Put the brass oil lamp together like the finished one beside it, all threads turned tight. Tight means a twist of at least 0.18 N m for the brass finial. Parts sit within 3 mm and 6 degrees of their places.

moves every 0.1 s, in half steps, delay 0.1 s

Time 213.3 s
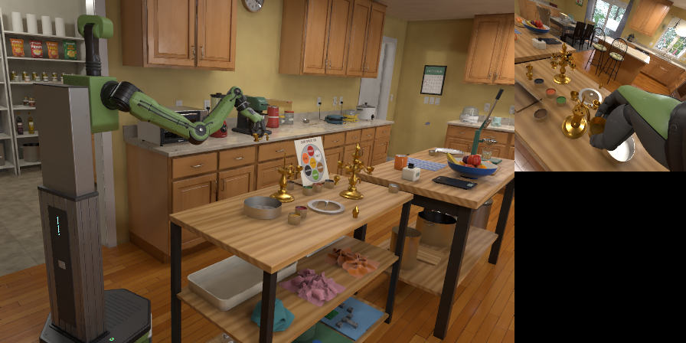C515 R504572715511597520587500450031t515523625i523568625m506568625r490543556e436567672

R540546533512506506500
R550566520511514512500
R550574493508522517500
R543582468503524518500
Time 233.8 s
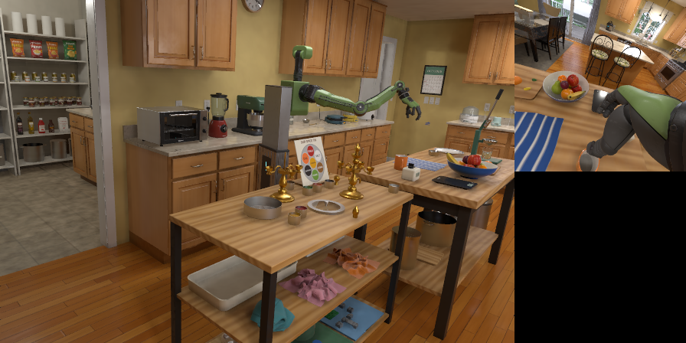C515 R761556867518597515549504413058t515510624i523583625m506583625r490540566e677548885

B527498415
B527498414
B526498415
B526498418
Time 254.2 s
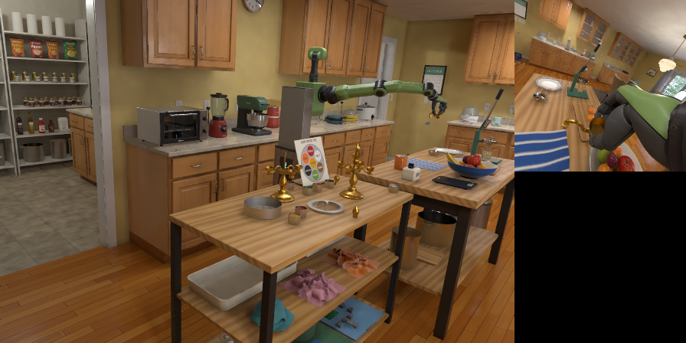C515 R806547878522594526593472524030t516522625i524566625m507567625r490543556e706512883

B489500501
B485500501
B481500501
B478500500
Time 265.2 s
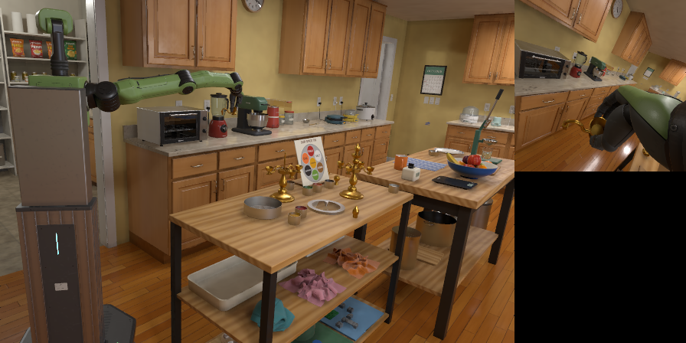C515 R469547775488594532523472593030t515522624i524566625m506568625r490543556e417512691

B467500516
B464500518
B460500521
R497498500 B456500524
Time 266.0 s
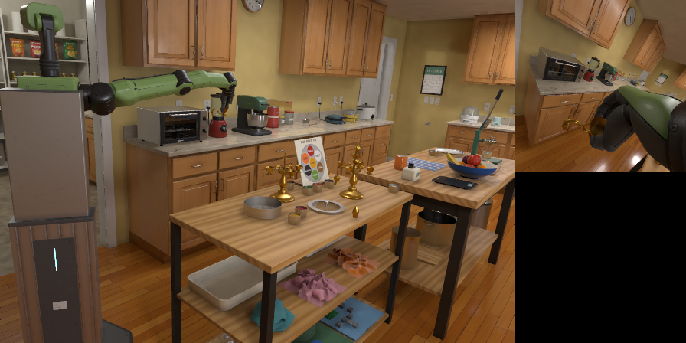C515 R456547763484594530510472595030t515522624i524566625m506568625r490543556e416512674

B440498536
B437498538
B434498539
B433498539
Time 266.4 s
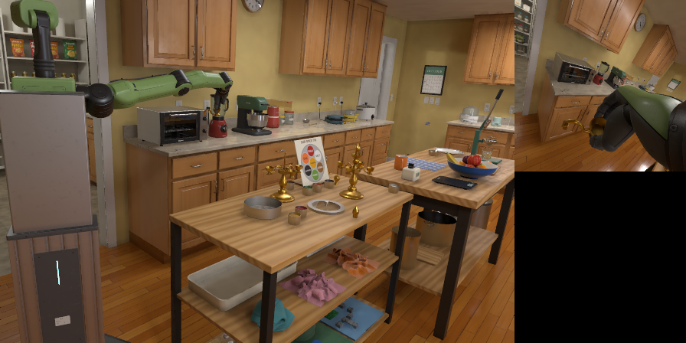C515 R447547754481594528501472596030t515522624i524566625m506568625r490543556e417512661

Rt502514497 B431497542
B429497543
R498500501 B426497543
B425497543
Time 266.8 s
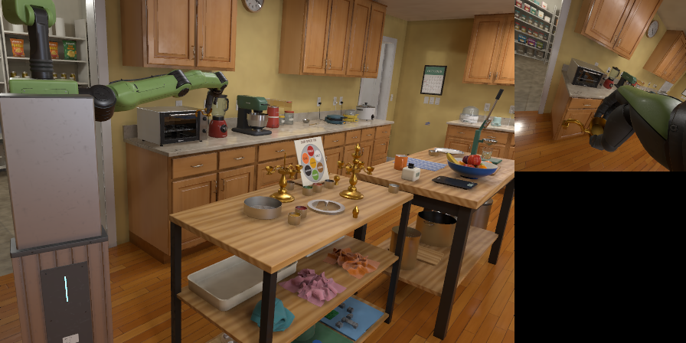C515 R438547742478594525489472595030t515522624i524566625m506567625r490543556e419512646

B423497545
B423497545
B421497546
B421496547
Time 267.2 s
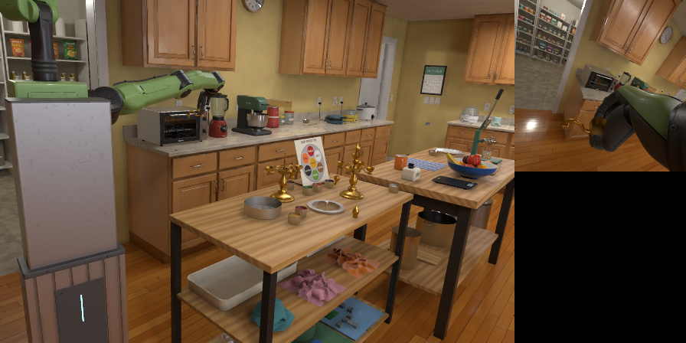C515 R430547727474594522477472593030t515522624i524566625m506567625r490543556e423512629

B420496547
B420496547
B419496546
B419496546
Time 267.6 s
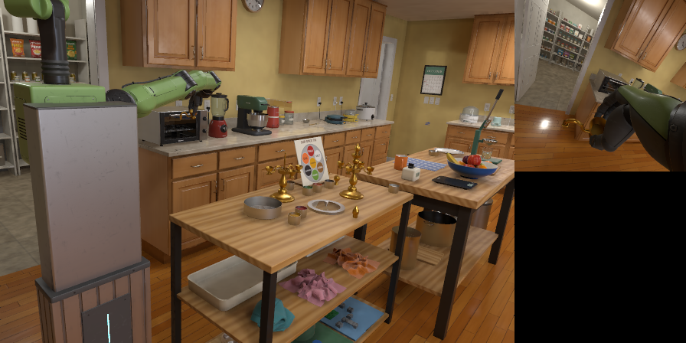C515 R423547711472594519464472589030t515522624i524566625m506567625r490543556e430512614

B420496545
B422497545
B422496545
B422496545
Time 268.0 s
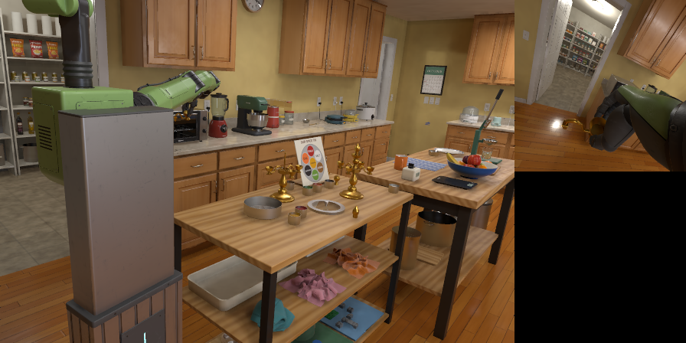C515 R420547694469594515453472583030t515522624i524566625m506567625r490543556e439512599

B424497544
B426497540
B427497541
B429497541
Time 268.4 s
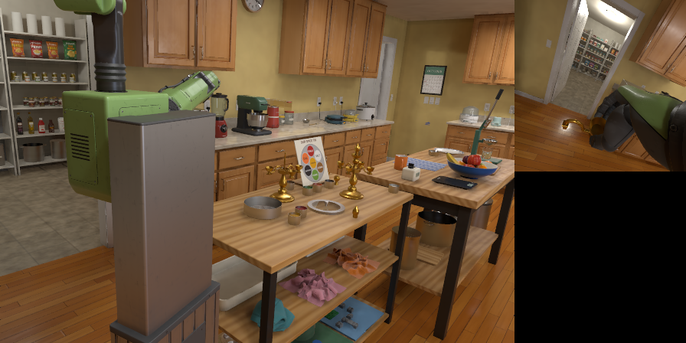C515 R418547678468594511442471577030t515522624i524566625m506567625r490543556e449512586

B431497539
B434498537
B436498535
B439498534
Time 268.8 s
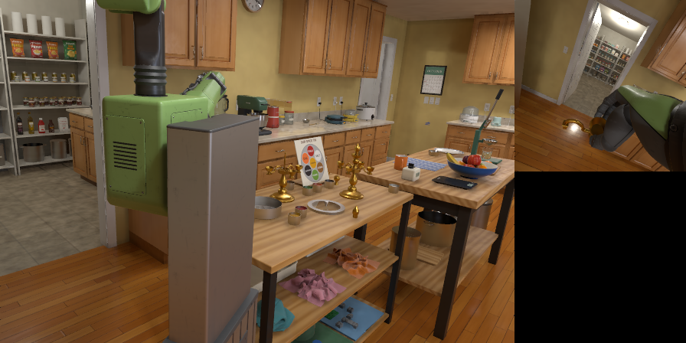C515 R418547663467594507434472569030t515522624i524566625m506567625r490543556e460512575

B441498534
B444498532
B447498529
B451499527
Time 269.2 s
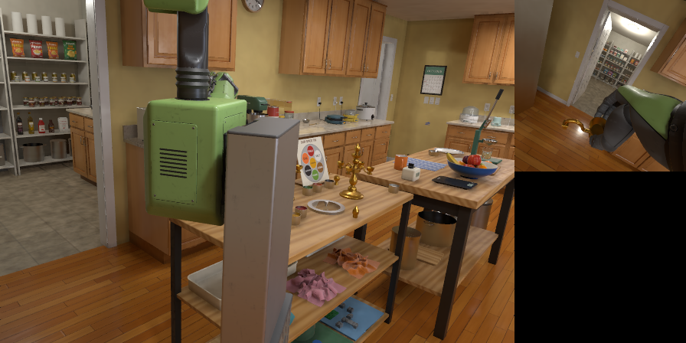C515 R419547651466594503427471562030t515522624i524566625m506567625r490543556e470512567

B454499524
B458499523
R500498500 B461499522
B465499519
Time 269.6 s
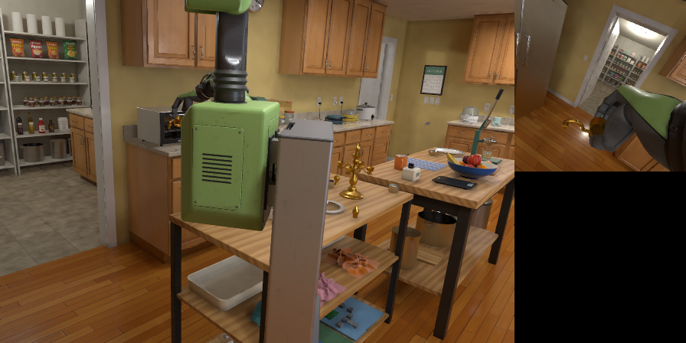C515 R421547641466594501423471557030t515522624i524566625m506567625r490543556e479512561

B469499517
R500500500 B473500514
Rt500513498i499492498m501494498 B477500511
B481500509
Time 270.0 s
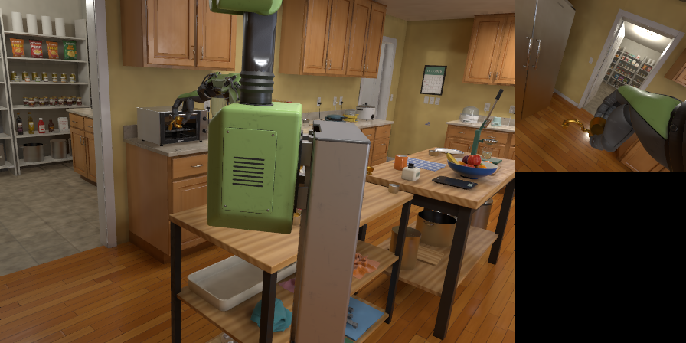C515 R424547635466594499420471553030t515522624i524566625m506567625r490543556e485512558

R500500500 B485500509
B489500507
B493500505
Rt502514497i498493498
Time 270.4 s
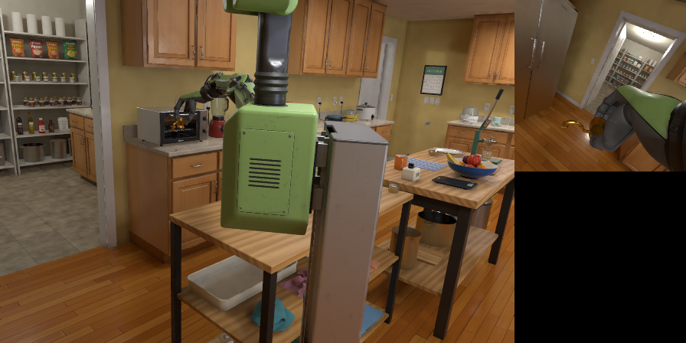C515 R426547633466594499419471551030t515522625i524566625m507567625r490543556e489512557

hold
hold
B500500500
B497500501
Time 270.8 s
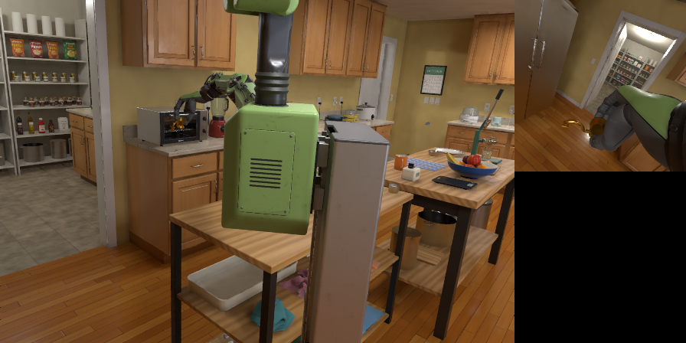C515 R425547633466594498419472551030t515522625i523566625m507567625r490543556e490512557

B494500504
B489500509
B485500512
B481500514
